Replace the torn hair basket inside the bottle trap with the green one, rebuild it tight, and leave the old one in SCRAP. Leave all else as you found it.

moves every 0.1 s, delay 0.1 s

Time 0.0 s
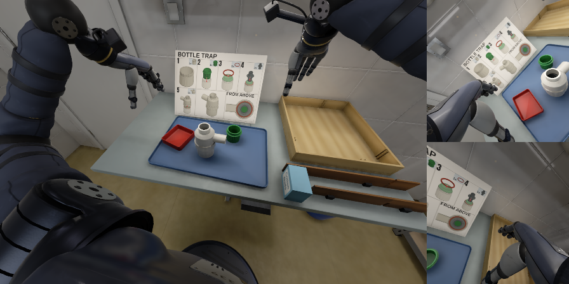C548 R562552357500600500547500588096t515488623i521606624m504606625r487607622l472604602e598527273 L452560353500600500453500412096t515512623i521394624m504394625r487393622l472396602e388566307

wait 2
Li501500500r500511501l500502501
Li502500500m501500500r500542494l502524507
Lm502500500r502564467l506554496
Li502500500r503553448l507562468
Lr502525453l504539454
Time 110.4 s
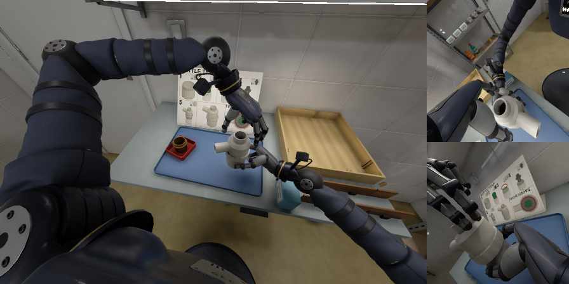C548 R525605327403524505505500600060t514508625i523583625m506584625r490542556l478542550e616604235 L524578327496600500403496525089t515505624i524401626m506402625r490459565l478461559e424528332

L500499500502457499500
L500499499502458500500
L500500498501458500500e513468488
L501500499501456500500
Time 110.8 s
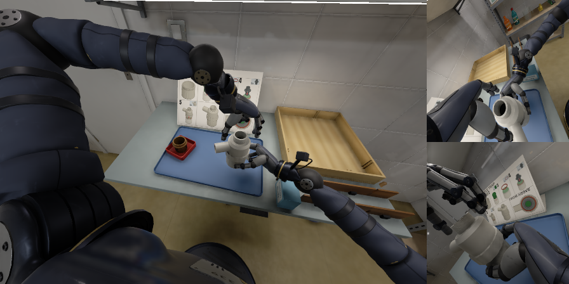C548 R525605327403524505505500600060t514508625i523583625m506584625r490542556l478542550e616604235 L524578327496600499407496463089t515505624i524401626m506402625r490459566l479461559e425515326

L501500500501454500500e531476498
L501500499501451500500e540483503
L501500500501447501500
Rt504536494i499482498 L501500500501443501500
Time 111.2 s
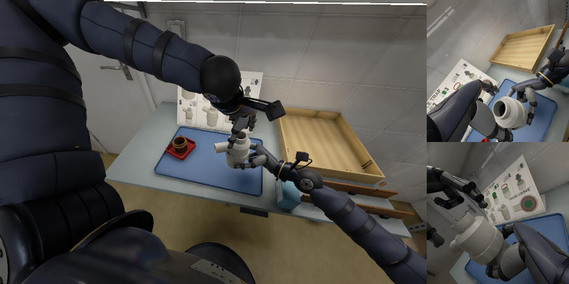C548 R525605327403524505505500600060t514508625i523583625m506584625r490542556l478542550e616604235 L524578327497600498451497413089t515505624i524401626m506402625r490459566l479461559e441505325

L501499499502441501500e563475487
L501500498502442501500
L501500498501451501500
L500501499500463501500e533492488
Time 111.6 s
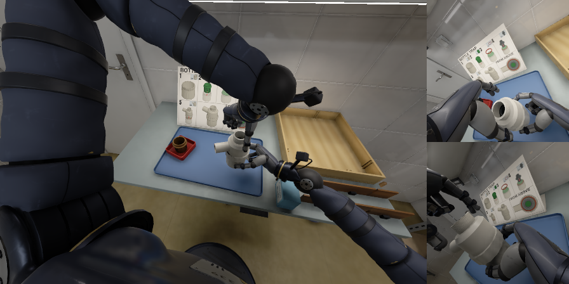C548 R525605327403524505505500600061t515508625i524583625m506584625r490542556l478542550e615604235 L524578327498600500532500405089t515505624i524401626m506401625r490459566l479461559e463498321

Rt504539492i499481497m499482496 L499500500500478501500
Rt504540491 L500499499500489501500
hold
L500501499500499500500
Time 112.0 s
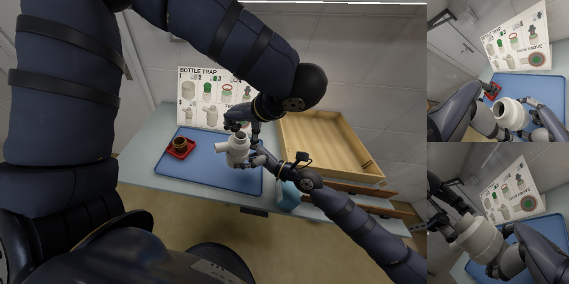C548 R525605327403524505505500600060t515508625i524583625m506584625r490542556l478542550e615604235 L525578327497600499558501418089t515505624i524401626m506401625r490459566l479461559e469496318

Rt504539492
Rt504538492
Rt504536493i499482498m500483497
L499502499
Rt504535494m500484497 L499505499500499499500
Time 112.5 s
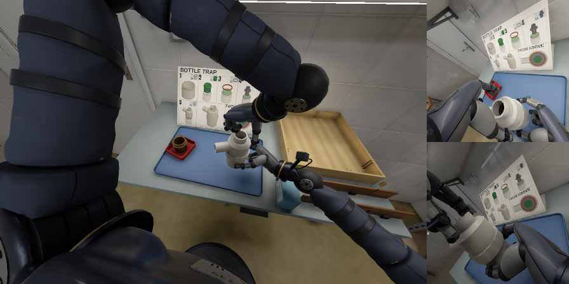C548 R525605327403524505505500600060t515508625i524583625m506584625r490542556l478542550e615604235 L525578327498600499558501418089t515505624i524401626m506401625r490459566l479461559e469496318

Ri499483498 L499510500
Rt503534494 L499513500
L499512499
L500508499
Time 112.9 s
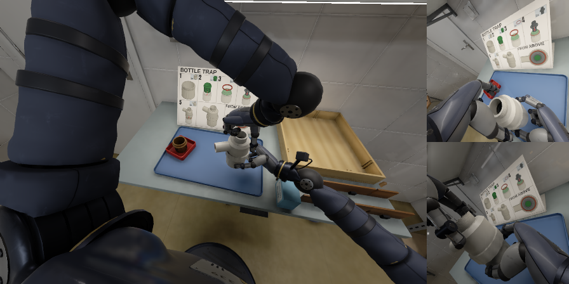C548 R525605327403524505505500600061t516508625i524583625m506584625r490542556l478542550e616604235 L524583327498600499559500419089t515505624i524401626m506401625r490459566l479461559e470498319

L500504500
hold
hold
Lt500495500i500504499m500505500
Lt500488500i500511499m500512500
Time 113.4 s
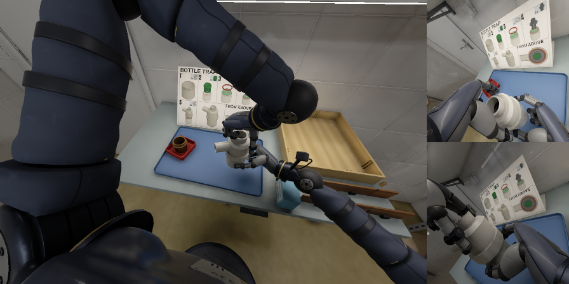C548 R525605327403524505505500600061t515508625i524583625m506584625r490542556l478542550e616604235 L524584327499600499559500419088t515505624i524401626m506402625r490459566l479461559e471498320

Lt500488500i500511500m500512500
Lt500488500i500513500m500512500
Lt500499500i500502500m500501500
Lt501485500i499507500m500506499r500500498l500500499
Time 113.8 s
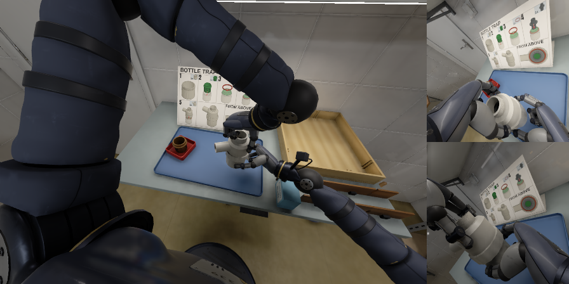C548 R525605327403524505505500600061t515508625i524583625m506584625r490542556l478542550e616604235 L524584327499600499559500419067t515495624i524413625m506413625r490459566l479461559e471498320

Lt501469497i498513500m500512498r500500497l500500497
Lt502461493i498519499m500517497
Lm500517497r500500497
Lt503462492i498521498m500520496r500500497l501499498
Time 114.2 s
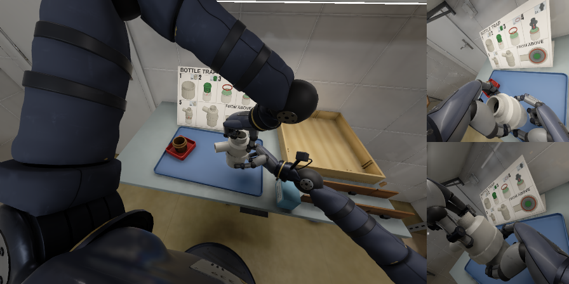C548 R525605327403524505505500600061t515508625i524583625m506584625r490542556l478542550e615604235 L524584327499600499559500419064t515492625i524413625m506413625r491459563l479461557e471498320

Ll501499498
Lt502463492r499500497l501499498
Ll500500498
L499500500501502500500r500500497l500500498
L499500500500511500500
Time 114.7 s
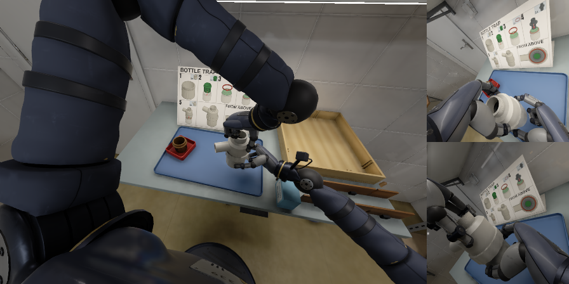C548 R525605327403524505505500600061t515508625i524584625m506584625r490542556l478542550e615604235 L524584327499600500558500418064t515492624i524413625m506413625r490460559l479460553e470498320

L500500499500523500500r500499498l500500498e484497501
L500500500500538500500
L499500500500551500500t501463493i499520498m500518497r499499499l500499499e455504508
L499500500499557500500
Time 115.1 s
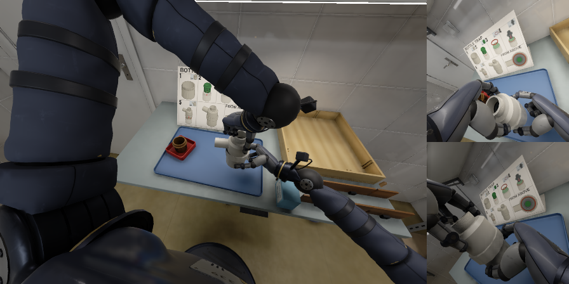C548 R525605327403524505505500600061t515508625i524583625m506584625r490542556l478542550e615604235 L524584327498600500510500400064t516492624i524413625m506413625r490459557l478459552e458499322

L499500500499558500500t501464493r500499499l500499499e438520512
L499500500499556499500
L499500500500553499500e442530507
L499500500500548499500
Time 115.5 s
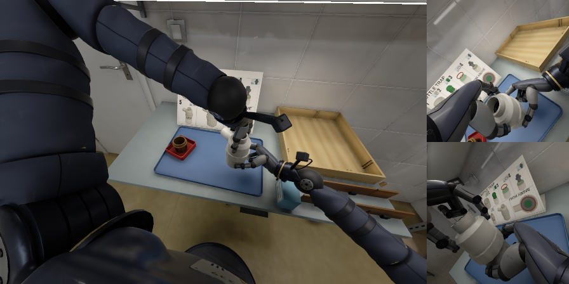C548 R525605327403524505505500600061t515508625i524583625m506584625r490542556l478542550e616604235 L524584327498600500435499424064t516492624i524413625m506413625r490458556l478458551e434509326

L500500500500544500500t500465494i498519499r500499499
L500500500499541500500
L501500500499540499500
L500500500499539499500e488540513
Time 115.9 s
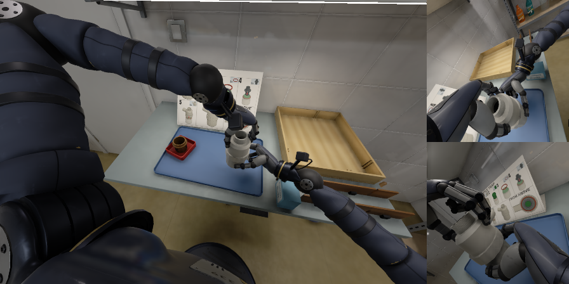C548 R525605327403524505505500600061t515508625i524583625m506584625r490542556l478542550e616604235 L524584327498600501403498476064t515492624i524413626m506413625r490457556l478458551e423520328

L500500501500539500500t501464493i499520498e495549518
L500501501500543500500t502462493e505553520
L500501501499547500500e517551520
L500500500499541500500
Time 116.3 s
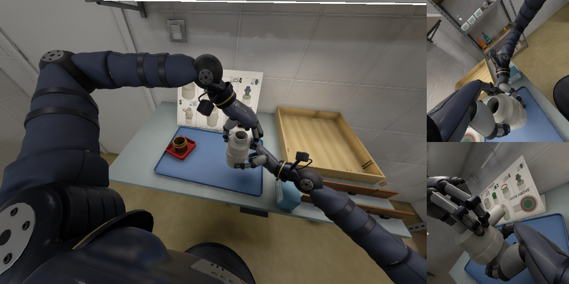C548 R525605327403524505505500600061t515508625i524583625m506584625r490542556l478542550e616604235 L524585327499600501407498537064t515492624i525414626m506413625r490457556l478458551e425541336

L500500499500529500500
L500499499500520500500
L500499499500517500500
L500500500500516500500
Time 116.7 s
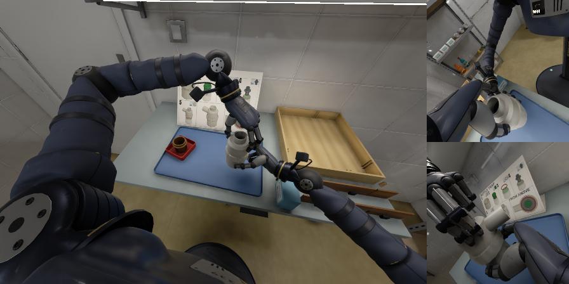C548 R525605327403524505505500600061t515508625i524583625m506584625r490542556l478542550e616604235 L524585327499600501425499566064t515492624i525414626m506413625r490457556l478458551e431546339

L500500500500517500500
L500500500500517500500
L501500499500517500500
L500500499500517500500
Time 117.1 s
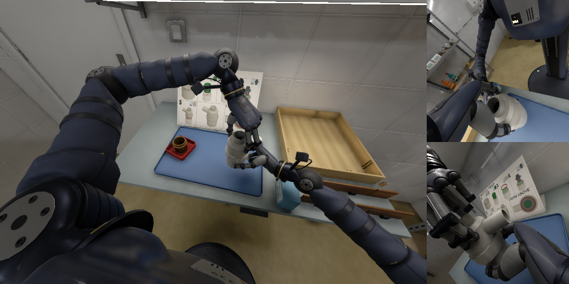C548 R525605327403524505505500600061t515508625i524583625m506584625r490542556l478542550e616604235 L524585327500600501443499582064t517493625i524414626m506414625r490457556l478458551e436547341

L500500499500517501500
L500500500500514501500
L500500499500510500500t496462493
Rt504535494i498483498 L499500499500508500500
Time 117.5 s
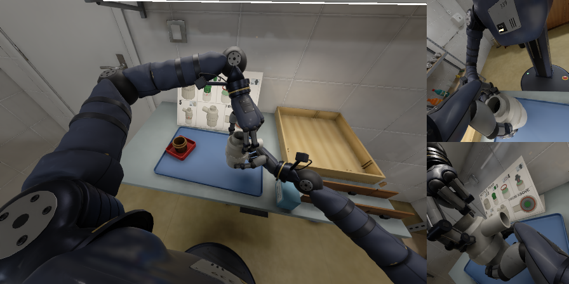C548 R525605327403524506506500600060t515507625i524583625m506583625r490542556l478542550e615604234 L524585327500600500459500591064t520493625i523413626m505415625r490457556l478458551e441548342

L499500499500507500500t494462492m501516497
L500500499500507500500e507497501
Rt504538493i498482498m499484497 L500500499500507501500t493461492
Rt504540492i498481498m499483497 L500499499501507501500
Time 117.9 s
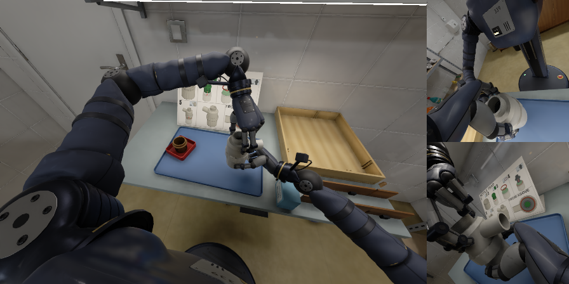C548 R525606327403524506506499600060t516507625i524583625m506583625r490542556l478542550e616604234 L524585327500600500467500594064t520493625i523413626m505415625r490457556l478458551e443548342

L500500499501507500500t492461492
Rt504541491 L500500500500507500500
L499500500500508500500t491462492m502516497
L500499500500508500500
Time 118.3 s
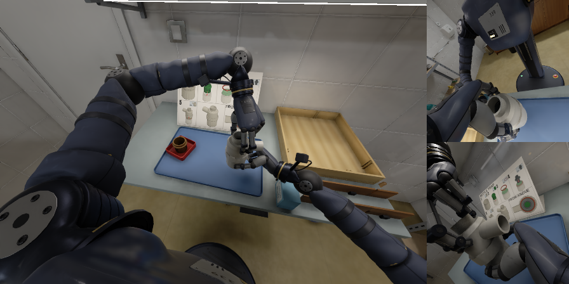C548 R525606327403524506506499600060t516507625i523583625m505583625r490542556l478542550e616605234 L524585327500600500474500597064t519493625i523413626m505415625r490457556l478458551e445548342

L500499499501508501500
Rt502540492 L500500499501507501500t491462492i500519498
Rt502538492m500485497 L500500499500507500500
R500500500500500500500 L500500500500498500500t490463492
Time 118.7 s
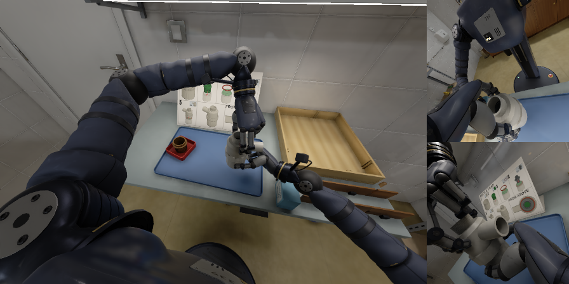C548 R525606327403524507507499600060t516507625i523583625m505582625r490542556l478542550e615605234 L524585327500600500482500598064t518493625i523413626m506415625r490457556l478458551e447549343

hold
Rt501538493i500483498 L499499499
hold
hold
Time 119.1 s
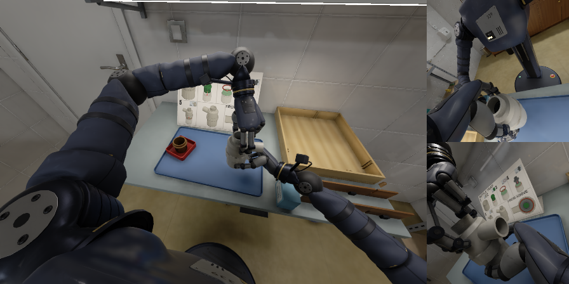C548 R526606327403524508508499600060t516507625i524582625m506582625r490542556l478542550e616605234 L524585327500600500477500597064t514493624i524414625m506415625r490457556l478458551e446549343

Rt500536493m500486498 L500499500500508500500t494464493i500518498m501515497
Ri499484498 L500499500500513500500
L500499500500515500500
Rt500535494m500487498 L500499499500514500500t494466493i499517498
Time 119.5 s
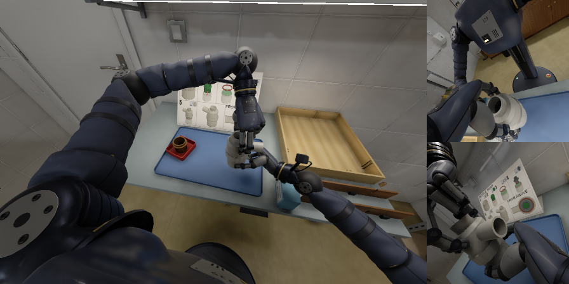C548 R526606327403524509509499600060t516507625i524583625m506582625r490542556l478542550e616605234 L524585327500600500489500599063t514492624i524414625m506415625r490457556l478458551e449549343

Rt499535494 L500499499500510501500m501514498
Lt494466494
Lt494467494i500517499
L499499499500503500500
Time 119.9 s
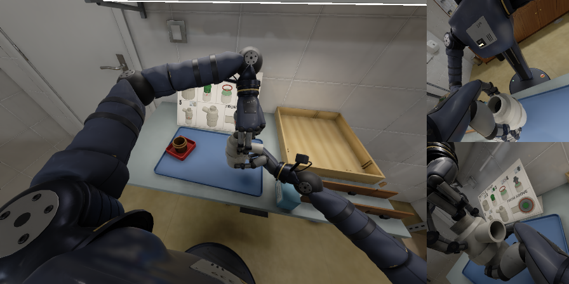C548 R526606327403524509509499600060t516507625i524582625m506582625r490542556l478542550e616605234 L524585327499600500496500600063t514492624i524413625m506415625r490457556l478458551e451549343

hold
Rt499529496i499487499m500489499
Rt499510500i500496500m500496500
Rt500499500i500501500m500501500
Rt500498500i500502500m500502500
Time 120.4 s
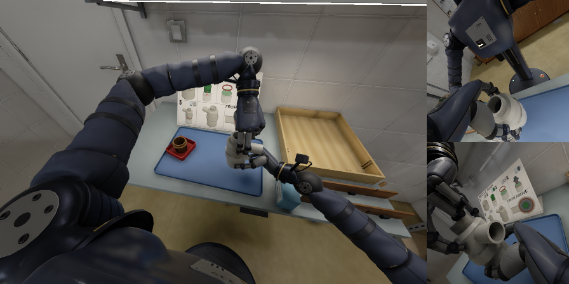C548 R526606327403524508508499600063t516505625i524583625m506583625r490542556l478542550e616605234 L524585327499600500496500600063t510492624i525414625m507414625r490457556l478458551e451549343

Rt500498500i500503500m500503500 Lt500467494m500515497
Rt500497500i500504500m500504500 Lt506469496
Rt500491499i500512500m500513500r500500503l500499503 Lt509470496
Rt499493499i500510500m500512500r500499504
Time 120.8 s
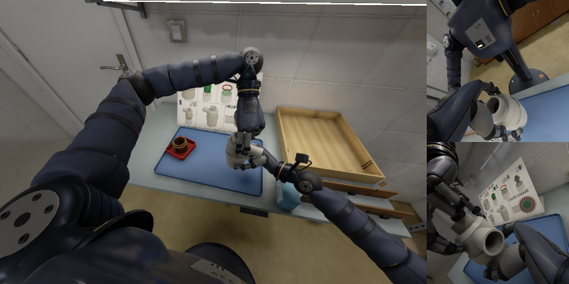C548 R525606327403524507507499600073t516501625i524590625m506589625r490542557l478542551e615605234 L524585327499600500498500600063t507492624i526414625m507414625r490457556l478458551e452549343

Ri500507500m500508500r500498507l501498506 Lt508469495i497516498
Rt499499500r500499504l500499503
Rt499497500i500503500m500502500r500500504 Lt507467495
R506499499t500491499i500509499m500509500r500500502l500500502
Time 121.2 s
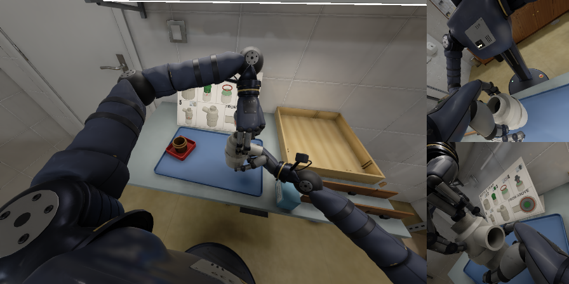C548 R525606327403524507507499600086t515496624i524597625m506597625r490541563l478540556e615605234 L524585327499600500498500600063t512492624i525414625m507414625r490457556l478458551e452549343

R513499499t500492499r500500502
R524500498r500500502
R531498497r500500502l500500502
R532489497 Lt505466495i497518499
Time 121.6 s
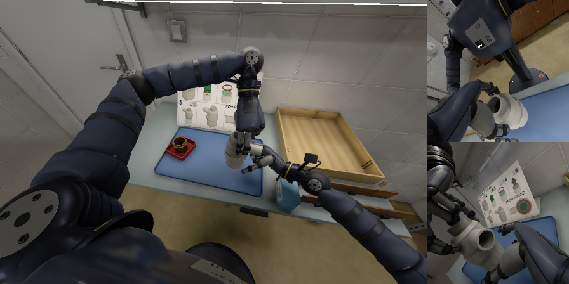C548 R535605327403524507507499600096t515488623i524606624m506606625r490541565l478540558e618603229 L524585327499600500498500600063t513492624i525413625m507415625r490457556l478458551e452549343

R527477498r500499501
R523464498l501500501 L500500500
R521457498
R516464499 Lt503463493i498521498m499517497
